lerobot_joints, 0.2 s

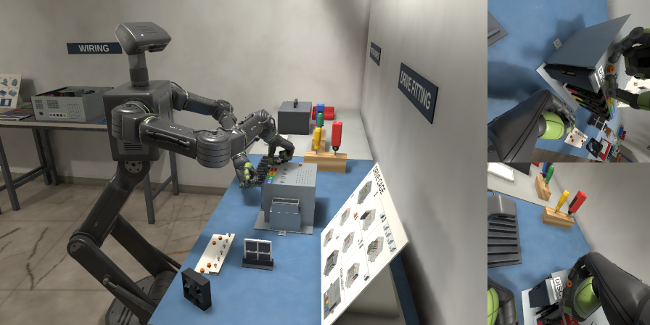R joints 82 30 -85 99 61 -61 39, 524 -20 152, -1 1 -100, 82 58 0, 9, tips 18 29 107, 18 62 108, 7 44 65, -10 42 57, -22 42 52. L joints 63 40 -97 114 -147 17 -6, 408 -63 111, -1 -100 4, -53 4 85, 0, tips 15 -44 124, 22 -54 126, 4 -50 125, -13 -51 121, -28 -53 109. Torso joints 421. Base. Camera 457 -1319 676, -5 93 -37, 100 4 -3
{"right_j1.pos": 81.8, "right_j2.pos": 30.1, "right_j3.pos": -85.0, "right_j4.pos": 99.3, "right_j5.pos": 61.4, "right_j6.pos": -61.1, "right_j7.pos": 39.0, "right_grip.pos": 9, "right_thumb_x.pos": 17.7, "right_thumb_y.pos": 29.3, "right_thumb_z.pos": 106.8, "right_index_x.pos": 17.9, "right_index_y.pos": 61.5, "right_index_z.pos": 107.9, "right_middle_x.pos": 6.6, "right_middle_y.pos": 44.4, "right_middle_z.pos": 64.5, "right_ring_x.pos": -9.7, "right_ring_y.pos": 42.3, "right_ring_z.pos": 57.2, "right_little_x.pos": -21.9, "right_little_y.pos": 41.6, "right_little_z.pos": 52.2, "left_j1.pos": 63.0, "left_j2.pos": 40.4, "left_j3.pos": -97.3, "left_j4.pos": 113.8, "left_j5.pos": -147.4, "left_j6.pos": 17.1, "left_j7.pos": -6.3, "left_grip.pos": 0, "left_thumb_x.pos": 14.9, "left_thumb_y.pos": -44.0, "left_thumb_z.pos": 123.9, "left_index_x.pos": 21.5, "left_index_y.pos": -53.9, "left_index_z.pos": 125.9, "left_middle_x.pos": 4.4, "left_middle_y.pos": -50.4, "left_middle_z.pos": 125.3, "left_ring_x.pos": -12.8, "left_ring_y.pos": -50.8, "left_ring_z.pos": 121.5, "left_little_x.pos": -27.7, "left_little_y.pos": -52.9, "left_little_z.pos": 109.3, "t1.pos": 420.5, "forward.pos": 0.0, "left.pos": 0.0, "turn_left.pos": 0.0}

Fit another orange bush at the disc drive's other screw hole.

{"right_j1.pos": 82.0, "right_j2.pos": 30.1, "right_j3.pos": -84.9, "right_j4.pos": 99.3, "right_j5.pos": 61.5, "right_j6.pos": -61.2, "right_j7.pos": 39.0, "right_grip.pos": 8, "right_thumb_x.pos": 17.7, "right_thumb_y.pos": 30.2, "right_thumb_z.pos": 107.3, "right_index_x.pos": 18.0, "right_index_y.pos": 63.0, "right_index_z.pos": 107.8, "right_middle_x.pos": 6.6, "right_middle_y.pos": 43.3, "right_middle_z.pos": 70.7, "right_ring_x.pos": -9.7, "right_ring_y.pos": 41.4, "right_ring_z.pos": 61.2, "right_little_x.pos": -21.5, "right_little_y.pos": 40.5, "right_little_z.pos": 56.3, "left_j1.pos": 63.0, "left_j2.pos": 40.4, "left_j3.pos": -97.3, "left_j4.pos": 113.8, "left_j5.pos": -147.5, "left_j6.pos": 17.1, "left_j7.pos": -6.3, "left_grip.pos": 0, "left_thumb_x.pos": 14.8, "left_thumb_y.pos": -47.7, "left_thumb_z.pos": 122.7, "left_index_x.pos": 21.0, "left_index_y.pos": -52.1, "left_index_z.pos": 125.4, "left_middle_x.pos": 4.5, "left_middle_y.pos": -49.6, "left_middle_z.pos": 124.9, "left_ring_x.pos": -12.8, "left_ring_y.pos": -50.7, "left_ring_z.pos": 121.5, "left_little_x.pos": -27.7, "left_little_y.pos": -53.1, "left_little_z.pos": 109.3, "t1.pos": 420.5, "forward.pos": 0.0, "left.pos": -0.1, "turn_left.pos": 0.0}
